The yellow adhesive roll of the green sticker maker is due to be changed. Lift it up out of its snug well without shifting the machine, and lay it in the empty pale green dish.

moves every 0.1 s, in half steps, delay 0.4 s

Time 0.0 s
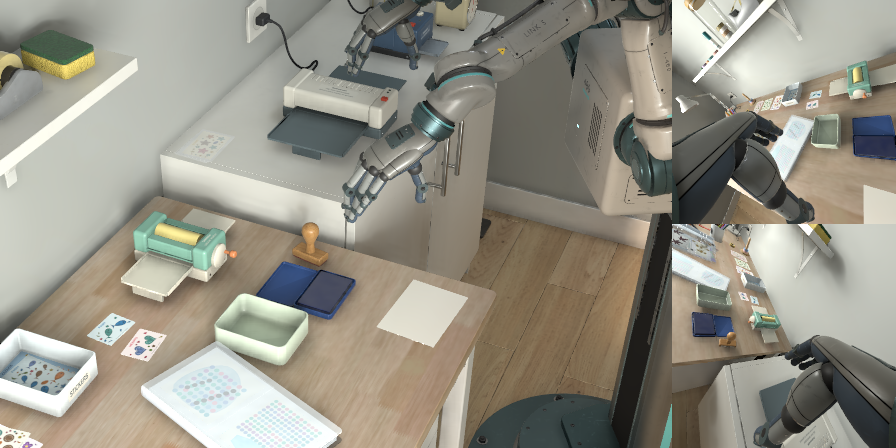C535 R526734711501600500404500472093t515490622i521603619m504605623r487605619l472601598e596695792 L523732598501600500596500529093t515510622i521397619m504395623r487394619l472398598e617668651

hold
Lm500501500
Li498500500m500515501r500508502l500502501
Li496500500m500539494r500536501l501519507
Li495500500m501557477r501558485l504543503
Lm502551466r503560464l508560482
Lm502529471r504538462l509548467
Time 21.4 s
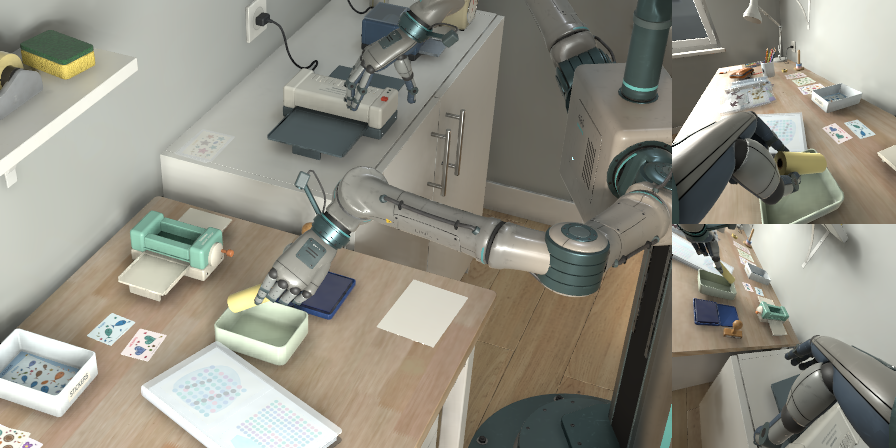C535 R526752711501600500404500472093t515490622i521603619m504605623r487605619l472601598e596712792 L478780603452585521540500591009t515475622i516435623m507467570r492471565l483469556e592743581

L500530500
L500524500
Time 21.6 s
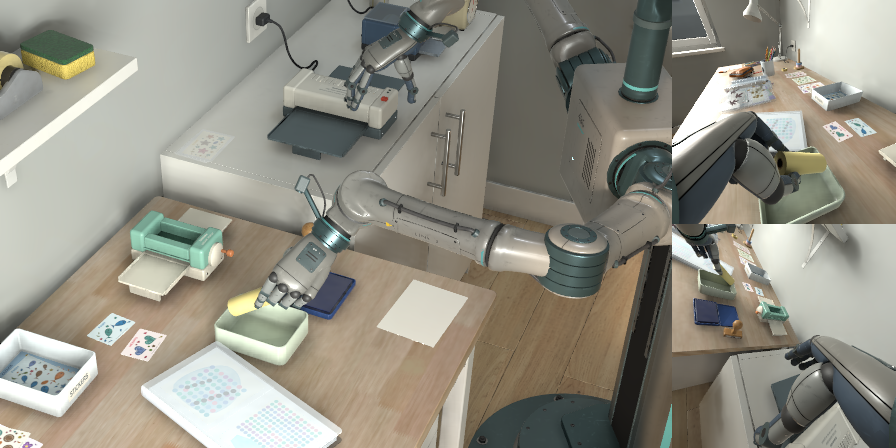C535 R526752711501600500404500472093t515490622i521603619m504605623r487605619l472601598e596712792 L478784603452585521540500591009t515475622i516435623m507467570r492471565l483469556e592744580

L500518500498498497500
L503514498496500491500t503482495r500500498
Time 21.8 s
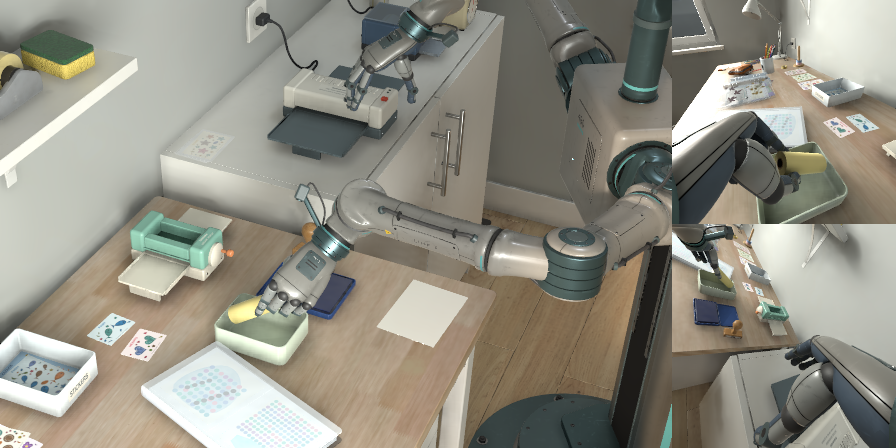C535 R526752711501600500404500472093t515490622i521603619m504605623r487605619l472601598e596712792 L478788603452585521540500591009t515475622i516435623m507467570r492471565l483469556e592746580

L506510498493500485500
L508510497493500481500
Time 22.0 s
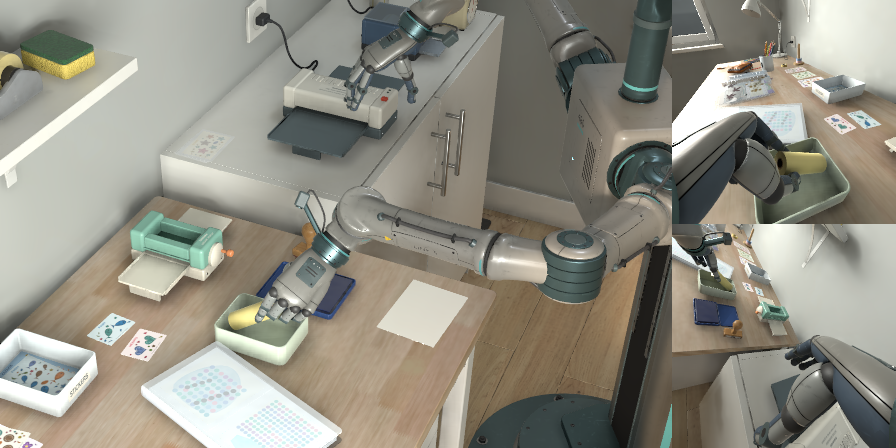C535 R526752711501600500404500472093t515490622i521603619m504605623r487605619l472601598e596712792 L478790603452585521540500591009t515475622i516435623m507467570r492471565l483469556e591747580

L507512496491500479500
L507516496490500478500
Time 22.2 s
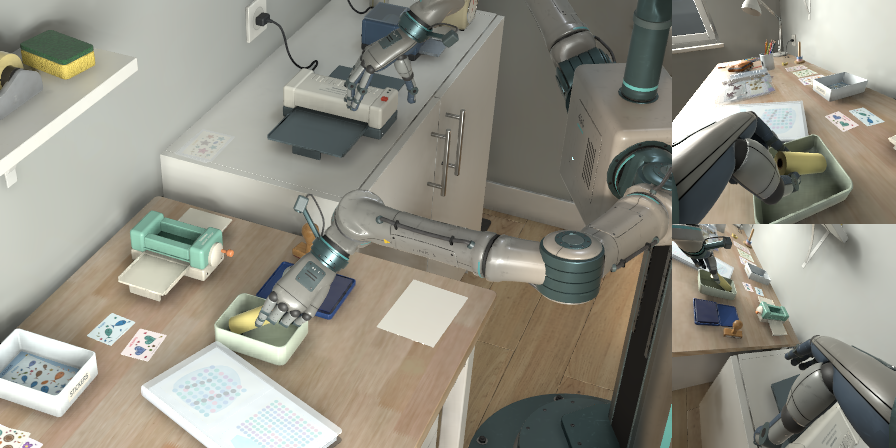C535 R526752711501600500404500472093t515490622i521603619m504605623r487605619l472601598e596712792 L478792603454587520540500592009t515475622i516435623m507467570r492471565l483469556e591746581

L505516497489500479500
L504514500490500480500
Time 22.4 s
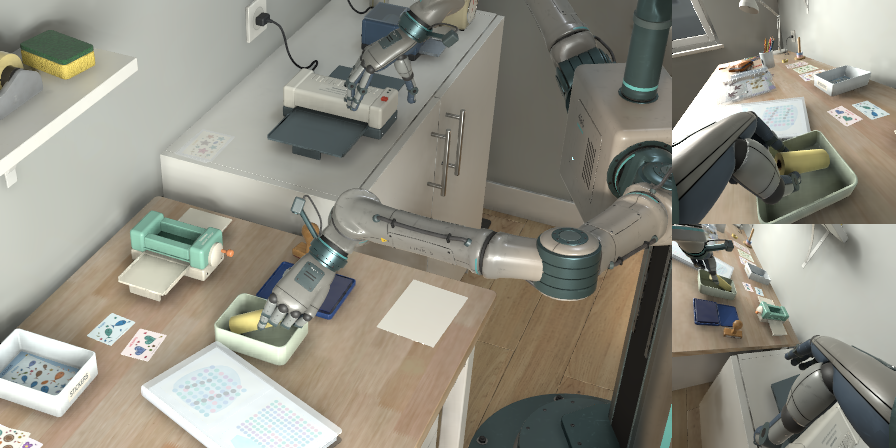C535 R526752711500600500404500472093t515490622i521603619m504605623r487605619l472601598e596712792 L479793603460590517540500592009t516475622i516435623m507467570r492471564l483469556e589745582

L504514500493500481500
L502514499494500483500
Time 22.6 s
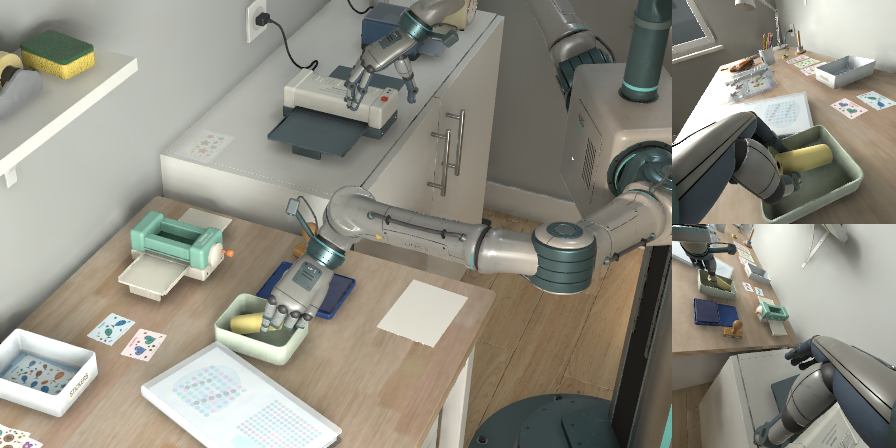C535 R526752711500600500404500472093t515490622i521603619m504605623r487605619l472601598e596712792 L481795602468594514540500592009t516476622i516435623m507467570r492471564l483469556e587744585

L502512499493500485500
L501510502495500489500
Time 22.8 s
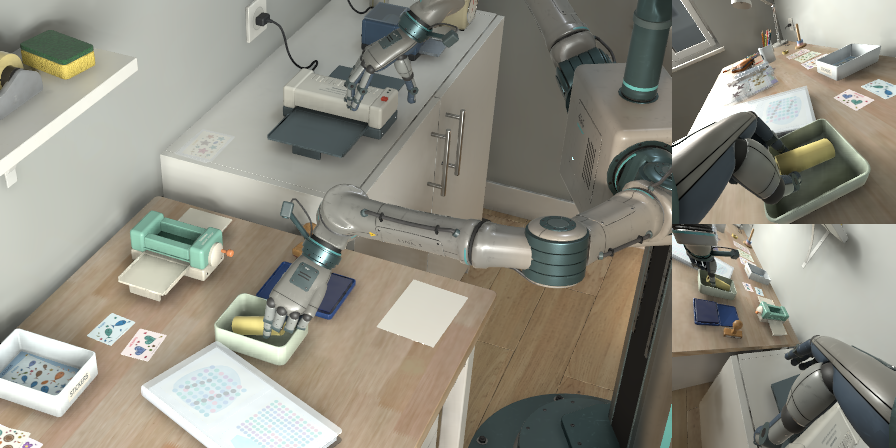C535 R526752711501600500404500472093t515490622i521603619m504605623r487605619l472601598e596712792 L481797602475596511540501592009t516476622i516435623m507467570r492471564l483469556e585743587

L500508500496500491500
L500506500496500493500
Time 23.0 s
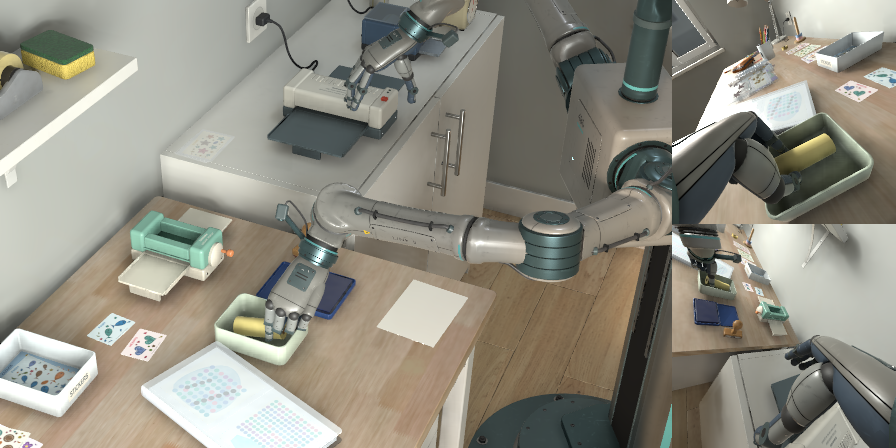C535 R526752711500600500404500472093t515490622i521603619m504605623r487605619l472601598e596712792 L482798601481598508540500592009t517476622i516435623m507467570r492471564l483469556e583743589

L500504500498500497500
hold
